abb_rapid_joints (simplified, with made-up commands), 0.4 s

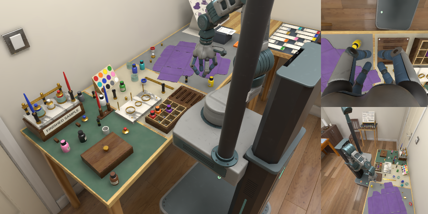R joints 95 -79 5 133 -1 43 -65, 313 -235 890, 0 1 -100, 64 76 1, 31, tips 0 -25 157, 25 0 157, 0 25 157, -25 0 157. Torso joints 568. Base. Camera -266 662 1595, 53 -53 -67, -73 -68 -3
MoveAbsJ [94.7,-79.5,4.5,133.0,-0.8,42.5,-64.6], v10, fine, tool0;
g_MoveTo 30.9;
Set_thumb [0.0,-24.9,157.4];
Set_index [24.9,0.0,157.2];
Set_middle [0.0,25.0,157.3];
Set_ring [-25.2,0.0,157.3];
Set_torso [568.3];
Set_base [0.0,0.0,0.0];

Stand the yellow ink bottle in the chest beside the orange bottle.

MoveAbsJ [97.8,-69.8,13.8,128.5,-0.2,37.7,-77.7], v200, fine, tool0;
g_MoveTo 31.0;
Set_thumb [0.0,-25.0,157.4];
Set_index [25.0,0.0,157.2];
Set_middle [0.0,25.1,157.2];
Set_ring [-25.3,0.0,157.3];
Set_base [0.1,0.0,0.0];
